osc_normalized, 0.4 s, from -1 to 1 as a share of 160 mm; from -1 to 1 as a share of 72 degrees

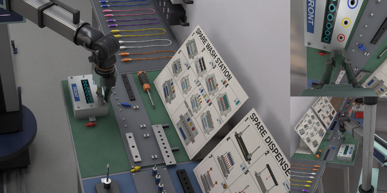R 611 459 73, 0 0 -100, -34 94 0, 14. Base. Camera 1760 216 1137, -71 25 -66, 25 96 9

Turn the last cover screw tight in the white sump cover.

[-0.001, 0.001, -0.034, 0.000, 0.000, 0.000, 0.71, 0.000, 0.000, 0.000]
